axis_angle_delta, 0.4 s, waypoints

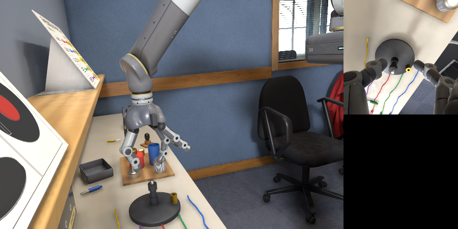R 650 -28 135, 0 0 -100, -85 -52 0, 54, tips 0 -40 176, 30 124 157, 0 38 178, -30 125 157. Base. Camera 587 651 430, -2 -97 -23, -100 4 -8

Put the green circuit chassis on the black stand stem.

position: 0.4 -4.9 1.6; rotation: 0.00 0.00 1.00 45.9; gripper: 5.5; thumb: 0.0 -0.1 0.0; index: 0.0 0.0 0.0; middle: 0.0 0.0 0.0; ring: 0.0 0.1 -0.1
base: 0.0 0.0 0.0
